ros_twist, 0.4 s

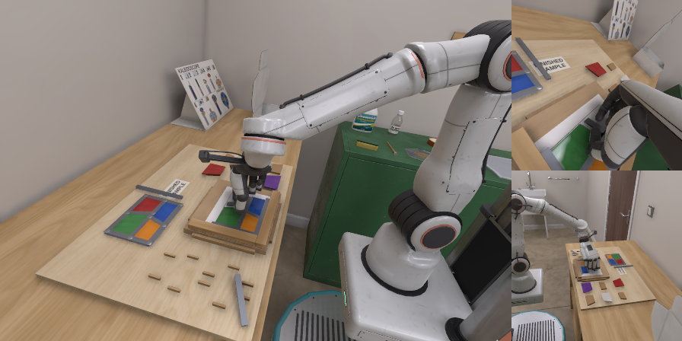R 516 -6 30, -1 6 -100, 34 -94 -6, 5, tips 24 47 154, 25 86 157, 9 61 105, -14 57 94, -31 55 84. Base. Camera 391 541 484, 13 -85 -51, -97 -22 12

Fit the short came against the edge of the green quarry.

twist: {linear: {x: -0.009, y: 0.008, z: 0.003}, angular: {x: 0.42, y: 0.16, z: -0.02}}
gripper: {position: 0.005}
thumb: {thumb_x: 0.000, thumb_y: 0.000, thumb_z: 0.000}
index: {index_x: 0.000, index_y: 0.000, index_z: 0.000}
middle: {middle_x: 0.000, middle_y: 0.000, middle_z: 0.000}
ring: {ring_x: 0.000, ring_y: 0.000, ring_z: 0.000}
little: {little_x: 0.000, little_y: 0.000, little_z: 0.000}
cmd_vel: {linear: {x: 0.000, y: 0.000}, angular: {z: 0.000}}
